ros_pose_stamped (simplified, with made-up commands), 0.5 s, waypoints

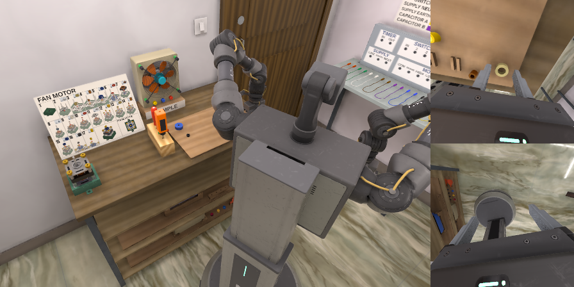R 342 -180 914, 0 0 -100, 0 -100 0, 110. L 508 378 857, 0 -1 -100, 94 -34 1, 47. Base. Camera -587 -133 1762, 61 42 -67, 58 -81 2
right_pose: {position: {x: 0.3419, y: -0.1798, z: 0.9139}, orientation: {x: -1.000, y: 0.000, z: 0.000, w: 0.001}}
right_gripper: {position: 0.1100}
left_pose: {position: {x: 0.5083, y: 0.3780, z: 0.8574}, orientation: {x: 0.818, y: 0.575, z: 0.000, w: 0.004}}
left_gripper: {position: 0.0475}
base: {forward: 0.0000, left: 0.0000, turn_left: 0.000}

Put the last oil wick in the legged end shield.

right_pose: {position: {x: 0.3416, y: -0.1801, z: 0.9141}, orientation: {x: -1.000, y: 0.000, z: -0.001, w: 0.001}}
left_pose: {position: {x: 0.5074, y: 0.3781, z: 0.8511}, orientation: {x: 0.818, y: 0.575, z: 0.003, w: 0.000}}
left_gripper: {position: 0.0225}
base: {forward: -0.0005, left: -0.0001, turn_left: -0.001}
